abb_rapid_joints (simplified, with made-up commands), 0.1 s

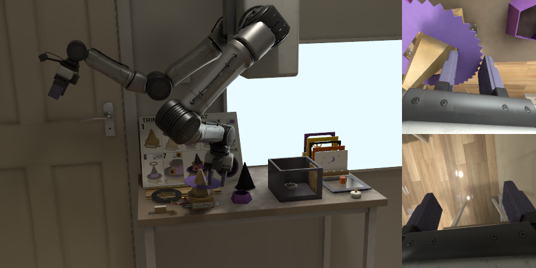R joints 52 -1 -10 72 3 -93 10, 725 -170 410, 50 0 -87, 0 -100 0, 94. L joints 51 14 -128 117 25 -78 19, 169 33 93, 12 -4 -99, -94 32 -12, 34. Torso joints 601. Base. Camera 399 1548 628, -11 -97 -23, -99 13 -3
T_ROB_R: MoveAbsJ [51.6,-0.9,-9.8,71.5,2.7,-93.1,9.8], v10, fine, tool0;
T_ROB_R: g_MoveTo 94.0;
T_ROB_L: MoveAbsJ [51.0,13.8,-128.3,117.4,25.4,-77.8,18.7], v10, fine, tool0;
T_ROB_L: g_MoveTo 34.1;
Set_torso [601.1];
Set_base [0.0,0.0,0.0];

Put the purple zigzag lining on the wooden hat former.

T_ROB_L: MoveAbsJ [49.6,13.8,-128.5,114.5,24.3,-75.9,17.9], v150, fine, tool0;
T_ROB_L: g_MoveTo 31.8;
